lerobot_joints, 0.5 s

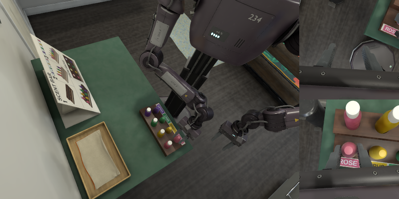R joints 22 6 -90 80 38 -83 73, 368 49 62, 44 -19 -88, -39 -92 0, 32. L joints 72 73 -124 127 -23 -39 101, 327 231 141, 33 -11 -94, -30 -95 0, 56. Torso joints 913. Base. Camera 708 -106 909, -49 -8 -87, -41 90 15
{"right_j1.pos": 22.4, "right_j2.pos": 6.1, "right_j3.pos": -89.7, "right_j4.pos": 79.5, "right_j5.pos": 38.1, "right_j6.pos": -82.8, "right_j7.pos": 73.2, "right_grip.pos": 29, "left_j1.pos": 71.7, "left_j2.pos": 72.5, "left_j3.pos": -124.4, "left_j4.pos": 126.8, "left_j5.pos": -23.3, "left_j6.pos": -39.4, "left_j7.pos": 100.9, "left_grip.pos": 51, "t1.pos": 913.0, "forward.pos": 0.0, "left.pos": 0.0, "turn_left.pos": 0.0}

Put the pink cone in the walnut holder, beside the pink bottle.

{"right_j1.pos": 19.6, "right_j2.pos": 4.0, "right_j3.pos": -87.4, "right_j4.pos": 73.1, "right_j5.pos": 36.3, "right_j6.pos": -77.5, "right_j7.pos": 73.7, "right_grip.pos": 45, "left_j1.pos": 71.7, "left_j2.pos": 72.5, "left_j3.pos": -124.4, "left_j4.pos": 126.8, "left_j5.pos": -23.4, "left_j6.pos": -39.4, "left_j7.pos": 101.0, "left_grip.pos": 51, "t1.pos": 913.0, "forward.pos": 0.0, "left.pos": -0.1, "turn_left.pos": 0.0}
